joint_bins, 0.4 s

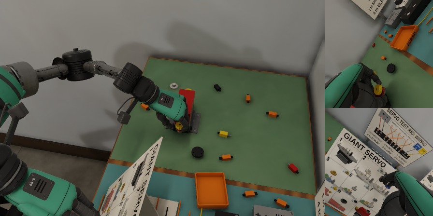R joints 121 38 -54 114 -102 115 -114, 486 -106 1053, 0 0 -100, 100 0 0, 96, tips 15 -12 123, 21 106 124, 4 106 125, -13 107 122, -28 104 102. L joints 71 59 -34 114 46 -87 25, 609 302 868, 11 24 -96, -99 11 -9, 14, tips 16 -28 124, 16 -70 126, 6 -43 74, -10 -40 66, -21 -39 60. Torso joints 97. Base. Camera 727 -356 1645, -16 67 -72, 97 22 -1

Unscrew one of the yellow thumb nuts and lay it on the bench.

127 129 128 128 128 127 127 255 128 128 128 128 128 128 128 128 128 128 128 128 128 128 128 126 131 131 122 131 134 121 31 128 128 128 128 130 127 128 128 128 128 128 128 128 128 128 128 128 128 128
